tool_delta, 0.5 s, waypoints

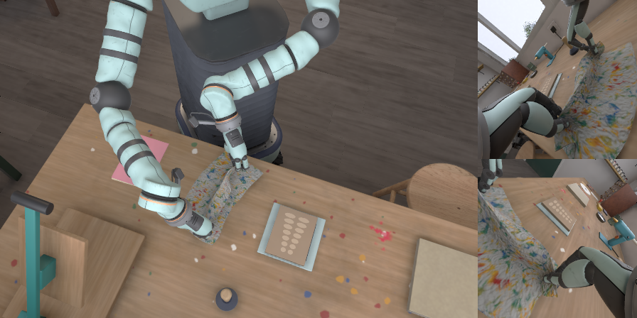R -90 939 288, -15 99 8, 89 17 -43, 0, tips 22 35 105, 14 42 105, 4 36 103. L 6 928 461, 7 99 -12, -49 14 86, 0, tips 16 -32 104, 18 -46 105, 3 -43 104. Camera 968, 1 89 46, 100 -1 0

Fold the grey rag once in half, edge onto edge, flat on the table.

R501501499500500498500t492520492i503487495m500500500 L500499499500500502537t496518501i499481500m500480501
